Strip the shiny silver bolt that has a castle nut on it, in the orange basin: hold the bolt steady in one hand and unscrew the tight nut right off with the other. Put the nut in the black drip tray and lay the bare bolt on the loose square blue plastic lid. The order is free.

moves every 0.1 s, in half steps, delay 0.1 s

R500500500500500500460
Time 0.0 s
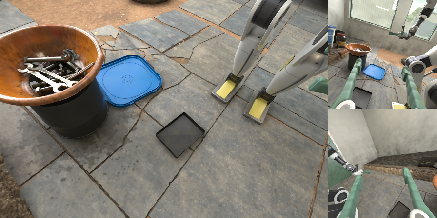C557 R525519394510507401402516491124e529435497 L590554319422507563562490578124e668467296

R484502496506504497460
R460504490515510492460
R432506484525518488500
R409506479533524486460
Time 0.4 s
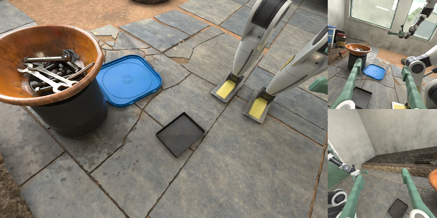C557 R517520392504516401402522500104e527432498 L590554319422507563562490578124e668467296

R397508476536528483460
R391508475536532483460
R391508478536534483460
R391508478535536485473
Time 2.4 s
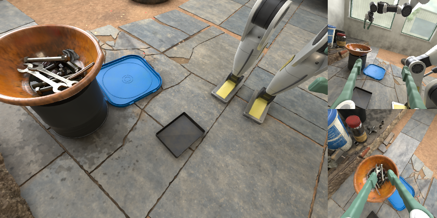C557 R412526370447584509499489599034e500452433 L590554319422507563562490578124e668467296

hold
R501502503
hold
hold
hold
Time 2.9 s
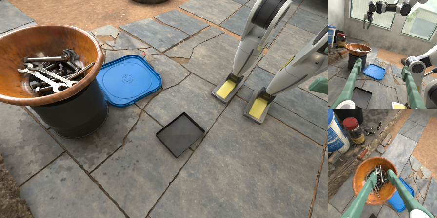C557 R412526370446584510500488599034e499452432 L590554319422507563562490578124e668467296

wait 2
R502504501 L500502500
R501510503e496504503 L502508501e501508503
R501518503e491510504 L501516503e504518502
R501526503e489518503 L504528502e504528502
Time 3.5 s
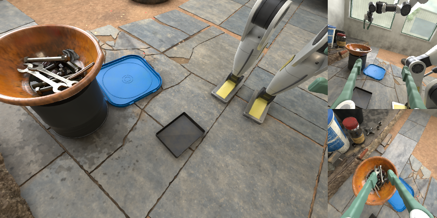C557 R412528371446584510499488599034e499453433 L590555319422507563562490578124e668469297

R500534500e489526503 L500534500e499536502
R500542500e488530501 L500542500e494542508
R500550500e489532499 L500550500e476548523
R500554500e489534499 L500554500e454552539
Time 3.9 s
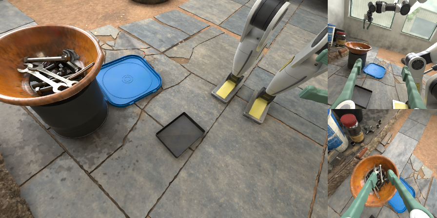C557 R412536371446584510500488599034e496459434 L590563319422507563562490578124e665477299

R500548500e491536500 L499548502e475548521
R500544500500500500500e491536500 L500544500e485544510
R500542500e494536499 L501544498501500498500e487542507
R500540500e494536499 L497542501e498540499
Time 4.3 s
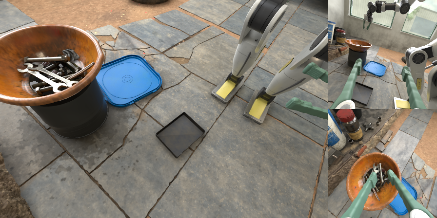C557 R412546371446584510500488599034e495466434 L591574319422507563562490578124e660487304

R500540500e493536501 L498542499e499542497
R500540500e493538501 L501542498e506542492
R500542500e493540501 L500544500e503542495
R500542500e493540501 L501542498e510542490
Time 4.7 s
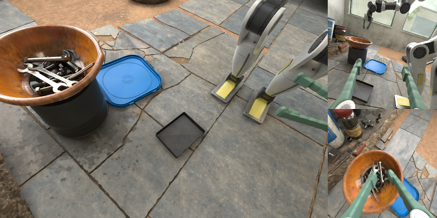C557 R412555371446584510500488599034e493474434 L590583319423507563562489578124e660496302

R500544500e493540501 L500544500e499544497
R500542500e493540501 L501544498e507544490
R500544500e493542501 L497544501e507544490
R500542500e493542501 L501542498e517542482
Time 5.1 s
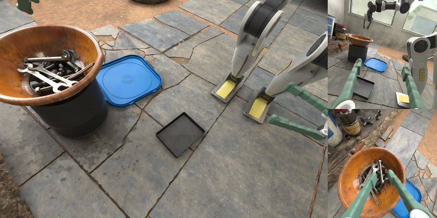C557 R412565371446584510500488599034e492483434 L590592319423507563562489578124e662505301

R500542500e493542501 L500542500e509544487
R498538499e493542501 L501540498e514542483
R498540499e493542501 L499540502e513544484
R498540499e492542502 L500542500e512544482
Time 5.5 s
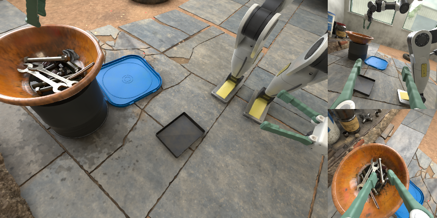C557 R412573371446584510500488599034e490492435 L590601319423507563562489578124e664515297

R500544500e492542502 L500546500e508546486
R500542500e492544502 L498542499e510544481
R500542500e492544502 L499542497e510544481
R500538500e492544502 L499540497e512542477
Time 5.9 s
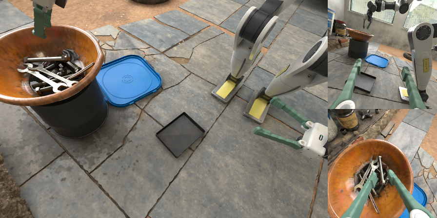C557 R412583371446584510500488599034e488501435 L590610319423507563562489578124e666524293

R500540500e490542501 L500540500e511544479
R498538499e490542501 L500538500e512542477
R498534499e490542501 L499536497e513540471
R498526499e491542504 L498526499499500502500e518534462
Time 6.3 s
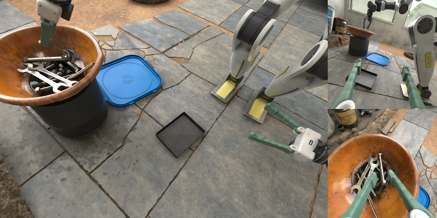C557 R412591371446584510500488599034e486510436 L590618319423507563562489578124e668533288

R498516499e492526502 L501518498e512524473
R500508500e493508501 L499508497e503510490
hold
hold
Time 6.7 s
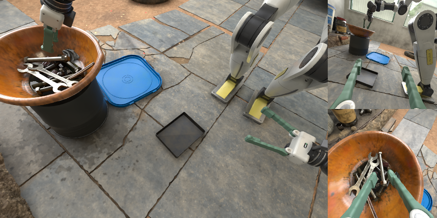C557 R412593371446584510500488599034e485514437 L590621318423507563562490578124e670536284

hold
hold
R498504499
R494520499
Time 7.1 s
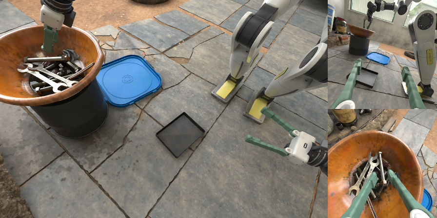C557 R412594371446584510500488599034e485513436 L590621319423507563562490578124e670536284

R485540499503498499500
R476556503504498500500
R470560504
R475550505502498501500 L500500500
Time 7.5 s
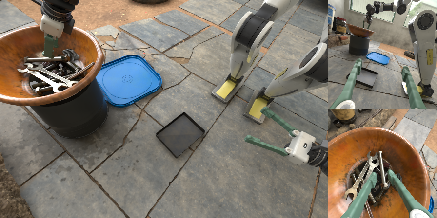C557 R408603371446584512499486599034e483513431 L590622319423507563562490578124e670536284

R480536503
R486524501
R489516503
R492512502
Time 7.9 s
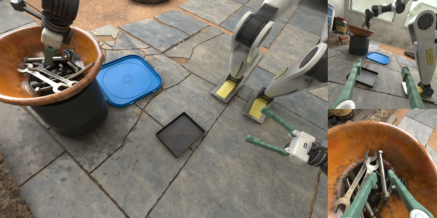C557 R404610371446583512498485599034e482513427 L590621319423507563562490578124e670536284

R494512503
R497510501
hold
R500500500
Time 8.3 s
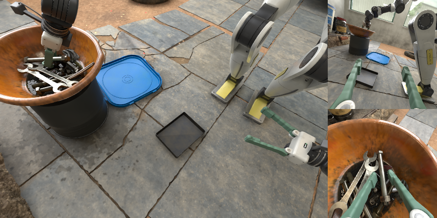C557 R403612372446583511498485599034e482513426 L590621319423507563562490578124e670536284

hold
hold
hold
hold
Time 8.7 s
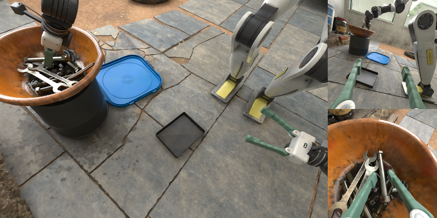C557 R403612372446583511498485599034e482513426 L590621319423507563562490578124e670536284

R501500498
hold
hold
hold
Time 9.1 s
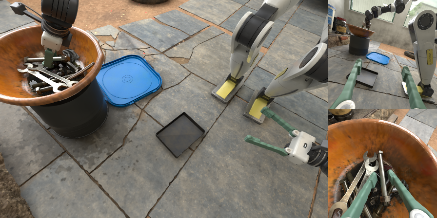C557 R403612372446583511498485599034e482513426 L590621319423507563562490578124e670536284

hold
hold
hold
hold
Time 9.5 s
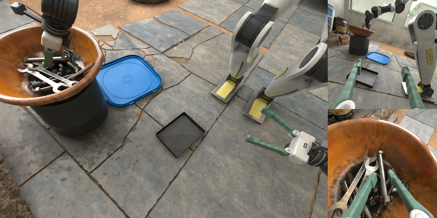C557 R403612372446583511498485599034e482513426 L590621319423507563562490578124e670536284

hold
hold
hold
hold
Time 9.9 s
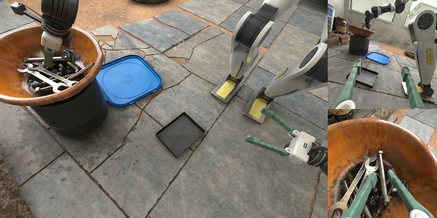C557 R403612372446583511498485599034e482513426 L590621319423507563562490578124e670536284

hold
hold
hold
hold
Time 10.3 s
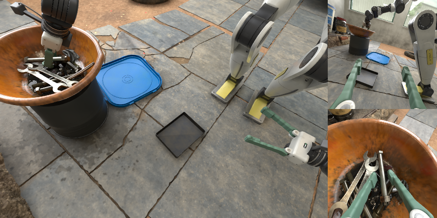C557 R403612372446583511498485599034e482513426 L590621319423507563562490578124e670536284

hold
hold
hold
hold
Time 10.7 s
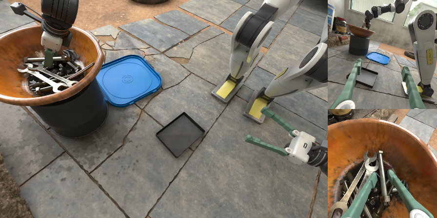C557 R403612372446583511498485599034e482513426 L590621319423507563562490578124e670536284

hold
hold
hold
hold
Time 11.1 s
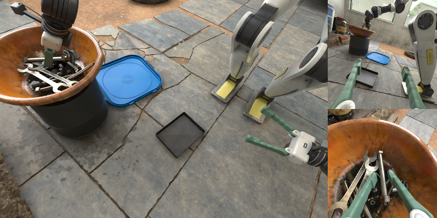C557 R403612372446583511498485599034e482513426 L590621319423507563562490578124e670536284

hold
hold
hold
hold
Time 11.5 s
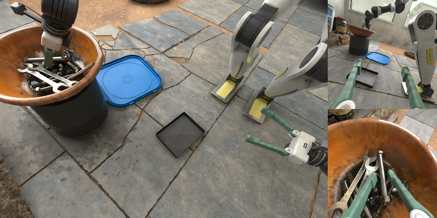C557 R403612372446583511498485599034e482513426 L590621319423507563562490578124e670536284

hold
hold
hold
hold
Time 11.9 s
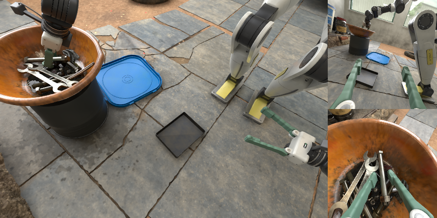C557 R403612372446583511498485599034e482513426 L590621319423507563562490578124e670536284

hold
hold
hold
hold
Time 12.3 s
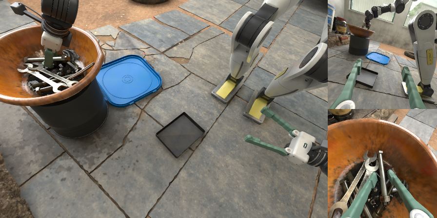C557 R403612372446583511498485599034e482513426 L590621319423507563562490578124e670536284

hold
hold
hold
hold
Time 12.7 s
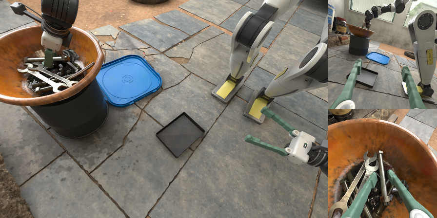C557 R403612372446583511498485599034e482513426 L590621319423507563562490578124e670536284

hold
hold
hold
hold
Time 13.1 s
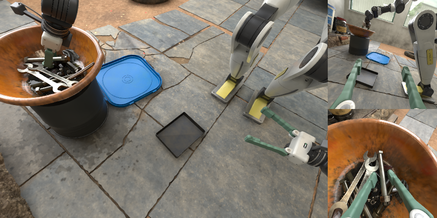C557 R403612372446583511498485599034e482513426 L590621319423507563562490578124e670536284

hold
hold
hold
hold
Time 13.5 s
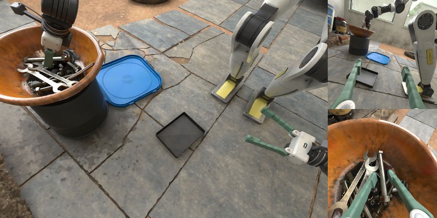C557 R403612372446583511498485599034e482513426 L590621319423507563562490578124e670536284

hold
hold
hold
hold
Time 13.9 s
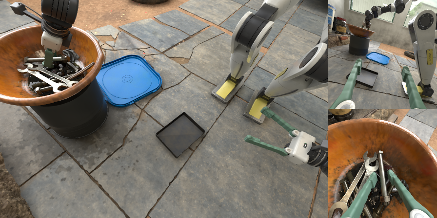C557 R403612372446583511498485599034e482513426 L590621319423507563562490578124e670536284

hold
hold
hold
hold
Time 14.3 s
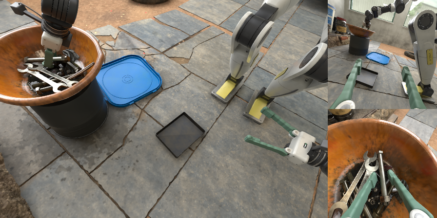C557 R403612372446583511498485599034e482513426 L590621319423507563562490578124e670536284

hold
hold
hold
hold
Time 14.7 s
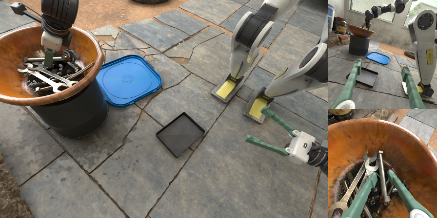C557 R403612372446583511498485599034e482513426 L590621319423507563562490578124e670536284

hold
hold
hold
hold
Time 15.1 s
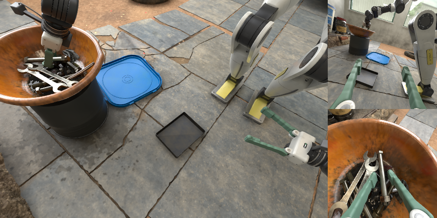C557 R403612372446583511498485599034e482513426 L590621319423507563562490578124e670536284

R500502500500500500466
hold
hold
hold
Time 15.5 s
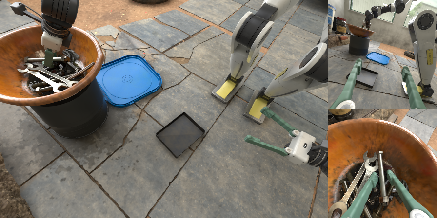C557 R403612372446583511498485599018e482513426 L590621319423507563562490578124e670536284

hold
hold
hold
hold
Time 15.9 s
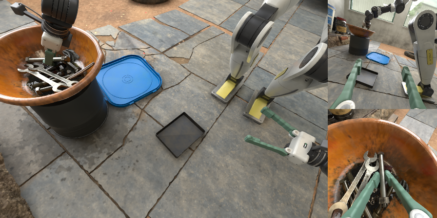C557 R403612372446583511498485599014e482513426 L590622319423507563562490578124e670536284

hold
hold
hold
hold
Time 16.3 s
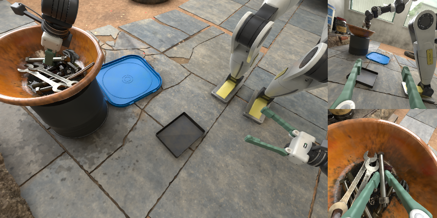C557 R403612372446583511498485599014e482513426 L590621319423507563562490578124e670536284

Re488490496
Re480480494
Re477478492
Re480478491
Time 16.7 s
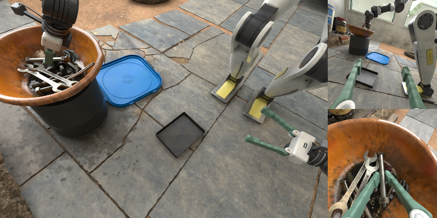C557 R403612372446583511498485599014e479510425 L590621319423507563562490578124e670536284

Re481478490
Re481478490
Re481480490
Re483480489
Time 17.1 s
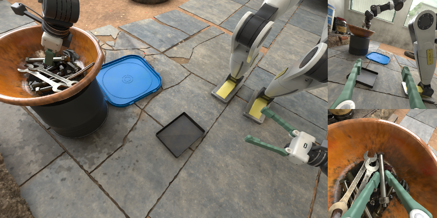C557 R403612372446583511498485599014e475505423 L590622319423507563562490578124e670536284

Re484480487
Re484480487
Re485480485
Re485480485
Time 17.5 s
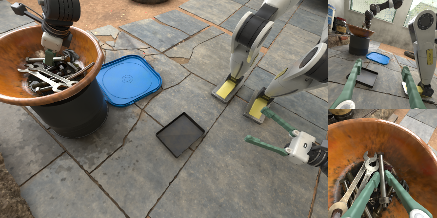C557 R403612372446583511498485599014e472501420 L590622319423507563562490578124e670536284

Re485480485
Re486480483 L500500500500500500460
R500492500 L500500500500500500460
R502478501 L500500500500498500460
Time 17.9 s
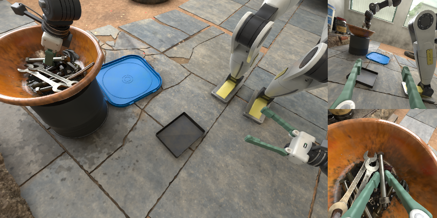C557 R403612372446583511498485599014e469497418 L590621319423507563562490578119e670536284

R503456499 L500500500500498500460
R506436497 L500500500500500500460
R516418491496502498500 L500500500500500500460
R531408480492506498500e483460532 L500500500500500500471
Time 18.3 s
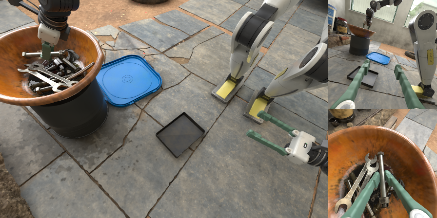C557 R404604372446583511498485599014e467493422 L590622319422507562562490578071e670536285

R548410467486508497500e486466526 L496494498494500499500
R565424455480510496500e492478523 L492488494486500497500
R575438449474512493500e498488517 L490480490479498493500
R579446445472514492500e501494512 L488476489475498491500
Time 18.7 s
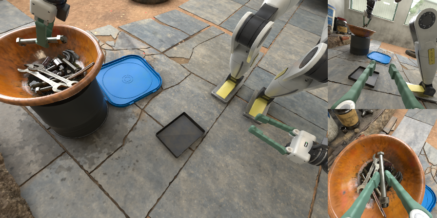C557 R416585364449586504504498600014e464486430 L588620318422512561561494579042e672531273

R583450442472516492500e500498504 L487472486471498491500
R588454443471516491500e497496496 L486470483467500489500
R589458444472516489500e498498495 L486468483465500488500e499428418
R591462445472516489500e500504491 L483466484465502488500e498432431
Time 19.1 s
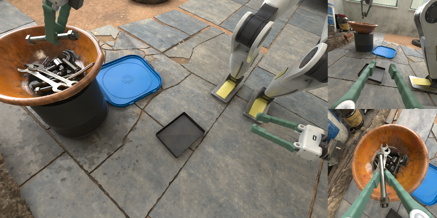C557 R433575352453588491516518597014e464485430 L585614315423531555560508580042e672516254

R594470444471516487500e504510488 L484466487465504488500e495436443
R597480446471516487500e507516488 L483466484465504486500e501444453
R600490449472516485500 L483466484465506486500e503448461
R603498453474514486500 L483466484466506486500
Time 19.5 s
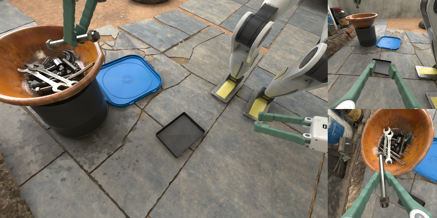C557 R453569341459588477529536589014e465489428 L582607311428552545563522575042e672504244

R602508455475514484500 L482466483467506485500
R602518457475514484500 L484466483467508482500
R601524459475514484500 L484464483467508482500
R601526459475514482500 L484466483468510483500
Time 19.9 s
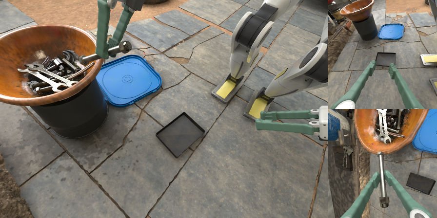C557 R475572332466587465543547577014e470498426 L579599308437570534570532564042e666494238

R599528460475514482500e528540511 L483466484469510481500
R596530461476512481500e538548523 L483466484469510481500
R591530465478512481500e552558535 L485468485471510482500
R583528468480512482500e550552529 L487472486475510482500
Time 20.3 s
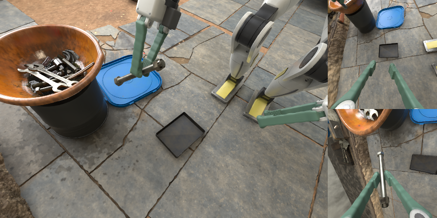C557 R496579323474585454557552563014e479509429 L576592305448583520578536551042e652485234

R578528469479510484500 L487472486477510483500
R580530466480510482500 L487472486476510481500e392446508
R584532466480510482500 L487470486476510481500e381444518
R590532464479510480500 L487472486476510481500
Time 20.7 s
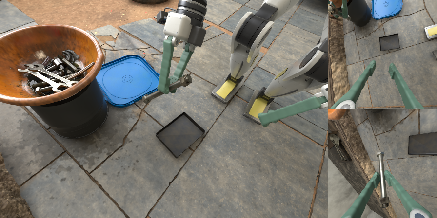C557 R513585316480581445569552550014e487517429 L573585302460591508586534538042e632475235

R594536464478512477500 L491476488479508480500
R596536461478512477500 L491478491483508482500
R598536462480510478500e563546475 L493482492487506486500
R598536462481510476500e563542475 L496490495491502491500
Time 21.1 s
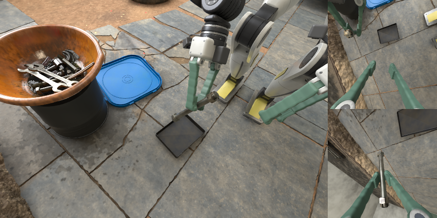C557 R533593308488575434581545536014e499528425 L571580299471596497592528528042e615466241

R596536461482510474500e568542475
R595536463484508475500e570540479
R591532465484508475500e568534480
R576528473486506479500e557524483
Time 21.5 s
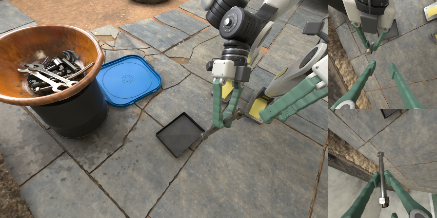C557 R553601300496567426591533525014e514536420 L570579298474596495593527527042e612465242

R556520480490504485500
R530510487495502493500
R511504497499500497500
hold
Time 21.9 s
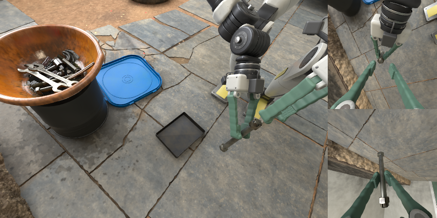C557 R563605296499563422594526520014e520538418 L570579298474596495593526527042e612465243

hold
hold
hold
R500498500
